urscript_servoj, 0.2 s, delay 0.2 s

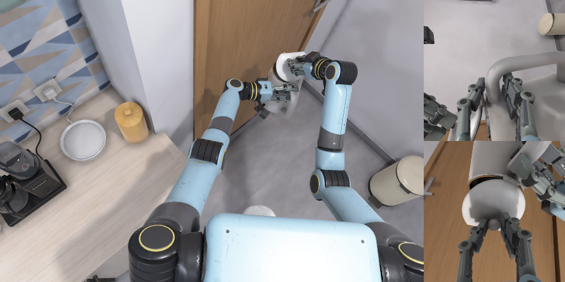R joints 40 -7 84 13 -81 -38, 693 -119 357, 65 34 -68, -61 76 -20, 22. L joints 51 -14 23 78 -65 -15, 630 -138 267, 18 -97 -16, 2 17 -99, 29. Torso joints 705. Camera -2 172 1240, 39 -3 -92, 7 -100 6
servoj([0.7013, -0.1135, 1.4678, 0.2326, -1.4152, -0.6687]) # right
rq_move(200) # right
servoj([0.8853, -0.2445, 0.4088, 1.3549, -1.1295, -0.2619]) # left
rq_move(183) # left
set_torso([0.705])

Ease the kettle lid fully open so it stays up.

servoj([0.4834, -0.0982, 1.7272, 0.3126, -1.2156, -0.7443]) # right
rq_move(211) # right
servoj([0.8552, -0.2450, 0.4645, 1.3536, -1.1295, -0.2643]) # left
rq_move(255) # left
